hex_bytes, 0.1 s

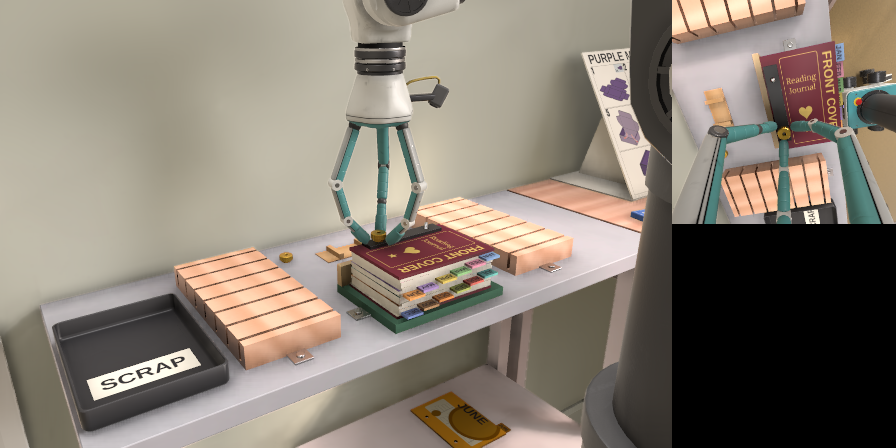R 49 279 709, 0 100 0, -17 0 -99, 25, tips 0 -19 199, 16 9 200, -17 9 200. Base. Camera 1144, -1 35 94, 100 2 0

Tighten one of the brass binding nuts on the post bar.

7FC8048077FF80256BDB9800800800800800800800800800800800800
